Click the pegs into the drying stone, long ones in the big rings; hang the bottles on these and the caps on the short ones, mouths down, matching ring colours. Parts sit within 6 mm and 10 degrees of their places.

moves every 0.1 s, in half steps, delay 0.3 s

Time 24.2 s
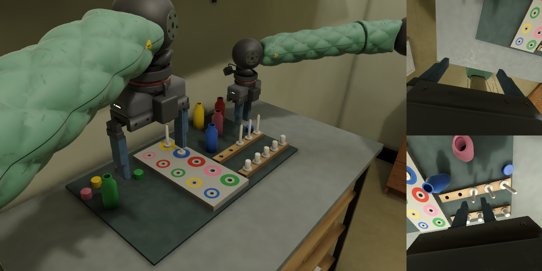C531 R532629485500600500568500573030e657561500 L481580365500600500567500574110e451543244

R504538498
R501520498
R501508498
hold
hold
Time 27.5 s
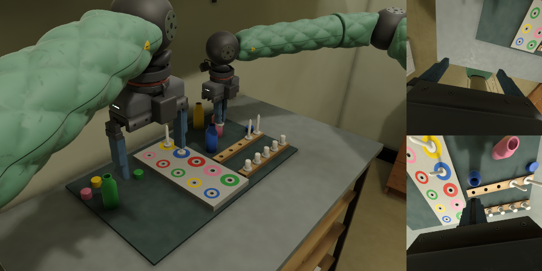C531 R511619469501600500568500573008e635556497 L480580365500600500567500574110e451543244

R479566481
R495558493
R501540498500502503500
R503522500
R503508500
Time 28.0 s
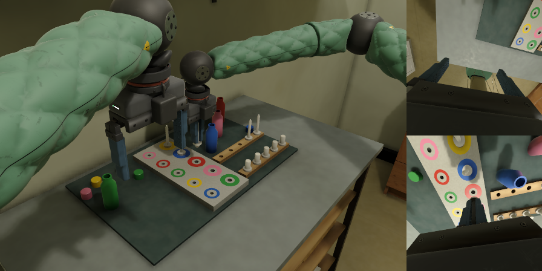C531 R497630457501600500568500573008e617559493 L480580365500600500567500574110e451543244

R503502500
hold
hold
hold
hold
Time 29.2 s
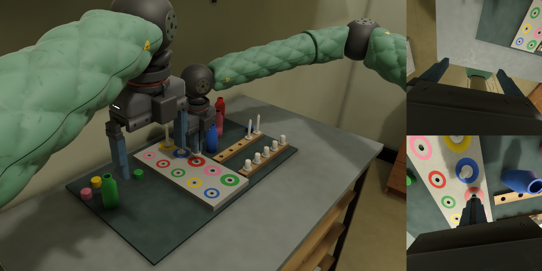C531 R497636457500600500569500572008e617562494 L480580365500600500567500574110e451543244

R503518500
R503516500
R503516500
R503516500
R503516500
R503518500
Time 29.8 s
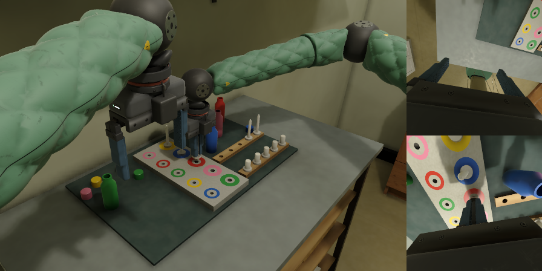C531 R496640457500600500569500572008e617564494 L480580365500600500567500574110e451543244

R503526500
R503530503e487518497
R503530503e487518497
Re485512496
R504510501
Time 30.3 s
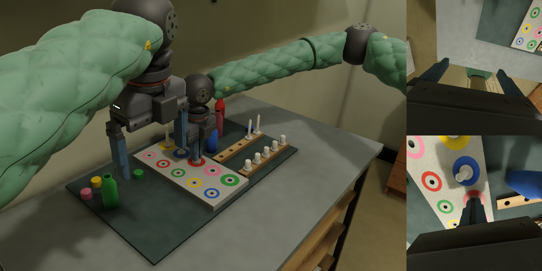C531 R496643457499600500569500572008e616566494 L481580365500600500567500574110e451543244

R504498501
R504496501
hold
hold
hold
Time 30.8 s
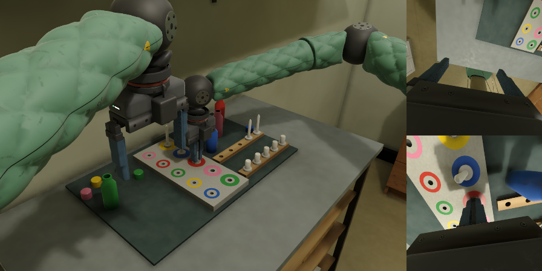C531 R496644457500600500569500572008e616566494 L480580365500600500567500574110e451543244

R504496501500500500522
hold
hold
hold
R501494498
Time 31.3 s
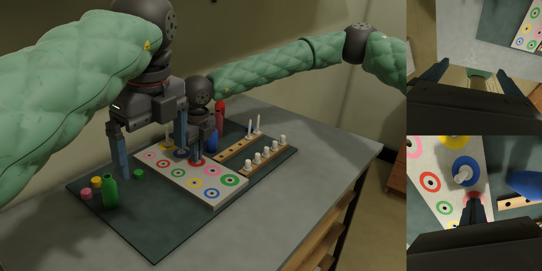C531 R496644457500600500569500572008e616565494 L480580365500600500567500574110e451543244

R500484500
R502468501
R503442500
R503416500
R506398502
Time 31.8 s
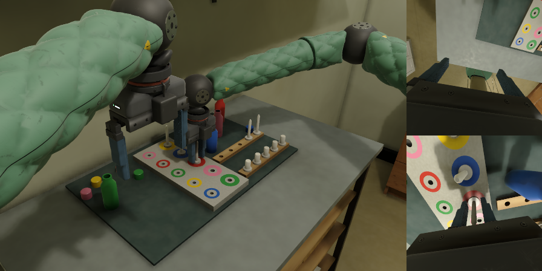C531 R496643457500600500569500572030e616565494 L480580365500600500567500574110e451543244

R512392507e507458495
R534410525e524466502
R558434546e552480511
R577466564500498500500e572500519
R586486572e581512521
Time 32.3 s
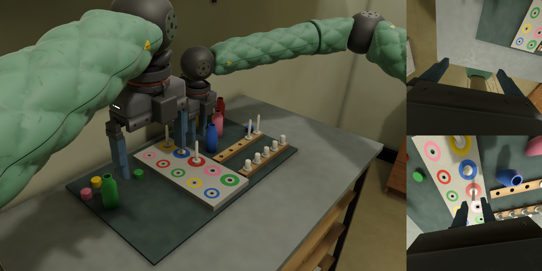C531 R497622458500600500569500572030e619556493 L480580365500600500567500574110e451543244

R589496574e585516519
R591498573e587516516
R589498571e582516512
R588500573e582518509
R585514570e576524507
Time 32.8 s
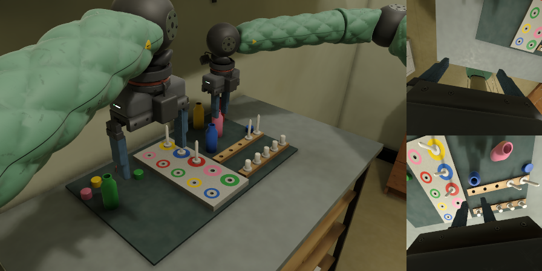C531 R516614473500600500568500573030e640554498 L481580365500600500567500574110e451543244

R576530561e560528505
R552552541e537530504
R525566520
R506576505
R501578498
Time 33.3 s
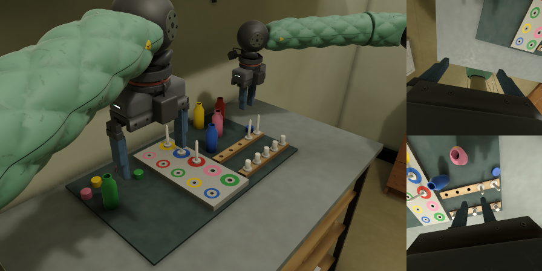C531 R537617491500600500568500573030e664558500 L481580365500600500567500574110e451543243

R501576496
R503570497e482528503
R501554498e480518502
R501534498e483514502
R501516498
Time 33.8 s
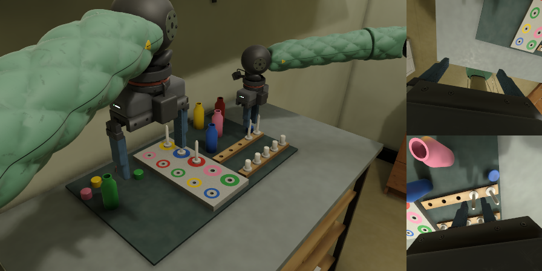C531 R540636493500600500568500573030e666566501 L481580365500600500567500574110e451543244

R501506498 L501498498
hold
hold
hold
hold
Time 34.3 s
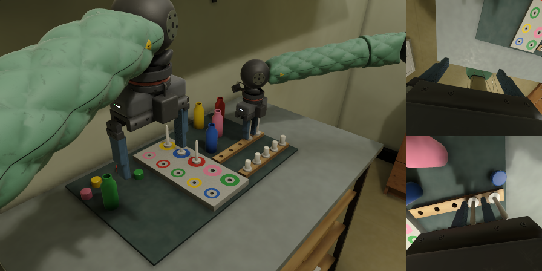C531 R540645493500600500568500573030e665569501 L481580365500600500567500574110e451543244

hold
R500498497
hold
hold
R501496498
hold
R501496498500500500470
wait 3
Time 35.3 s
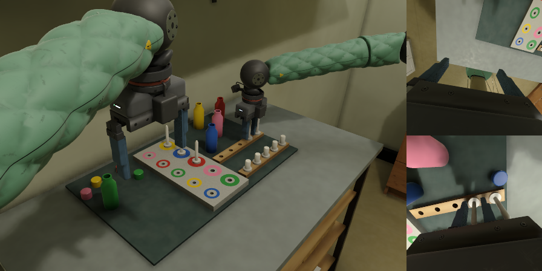C531 R540645493500600500568500573030e665569501 L481580365500600500567500574110e451543244

R501496498
R501486498
R501470498
R501442498
R501418496
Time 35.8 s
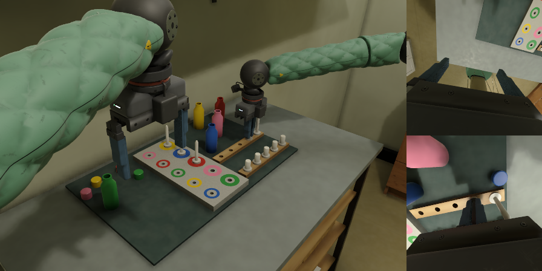C531 R540645493500600500568500573008e665569501 L481580365500600500567500574110e451543244

R493404484e483462496
R483404471
R465420444
R452448423
R443478411
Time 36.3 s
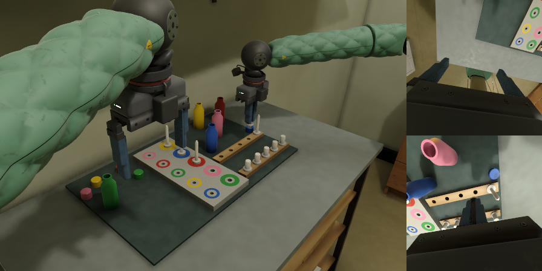C531 R539628492500600500568500573008e666563500 L481580365500600500567500574110e451543244

R439490407e408488493
R438496404e408486490
R441496404e408488487
R443500405e404496485
R443506408e406500483
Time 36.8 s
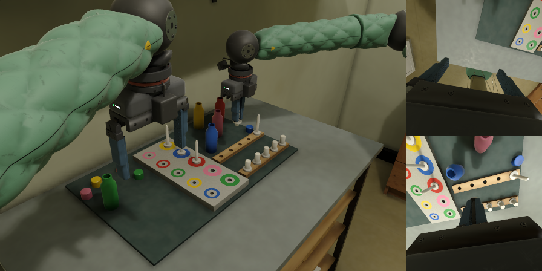C531 R525619472500600500568500573008e651557499 L480580365500600500567500574110e451543244

R450526422
R463548440
R479564463
R493564484
R501550496
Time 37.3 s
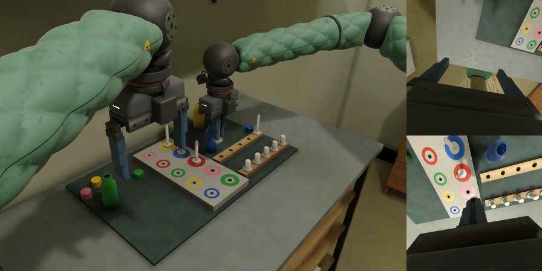C531 R510622450500600500568500573008e630554496 L480580365500600500567500574110e451543244

R504530498
R503516500e488510498
hold
hold
R503500500
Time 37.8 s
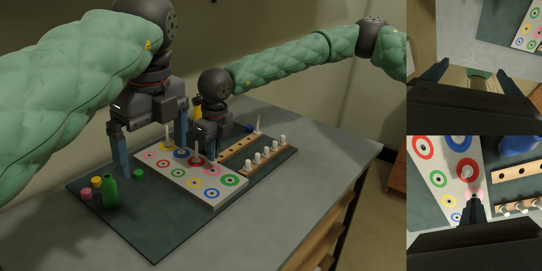C531 R508636446500600500568500573008e624561496 L481580365500600500567500574110e451543244

hold
hold
hold
hold
R504496501
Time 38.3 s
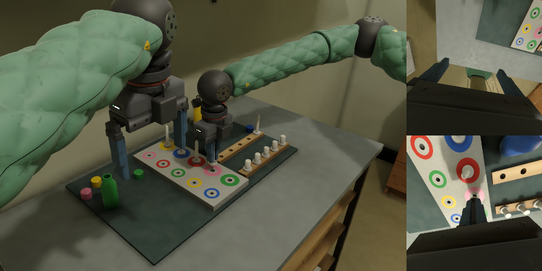C531 R508636446500600500568500573008e623561495 L480580365500600500567500574110e451543244

hold
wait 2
R503506500
R503514500
R503518500
R503516500
